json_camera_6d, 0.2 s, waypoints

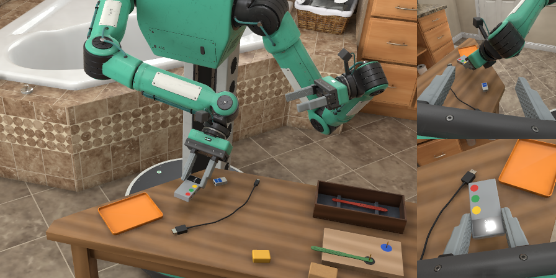R -36 104 1342, -39 90 -20, -89 -31 34, 41. L 226 -96 1362, -95 29 -7, -17 -35 92, 84. Camera 1695, 4 -83 -55
{"right": {"position": [-0.036, 0.104, 1.342], "rotation": [-0.242, -0.306, -0.921, -0.890, -0.309, 0.336], "gripper": 0.041}, "left": {"position": [0.226, -0.096, 1.362], "rotation": [-0.247, -0.890, -0.383, -0.172, -0.349, 0.921], "gripper": 0.084}}

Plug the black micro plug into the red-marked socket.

{"right": {"position": [-0.047, 0.092, 1.328], "rotation": [-0.053, -0.299, -0.953, -0.954, -0.267, 0.137], "gripper": 0.031}, "left": {"position": [0.207, -0.070, 1.369], "rotation": [-0.299, -0.931, -0.211, 0.088, -0.247, 0.965], "gripper": 0.075}}
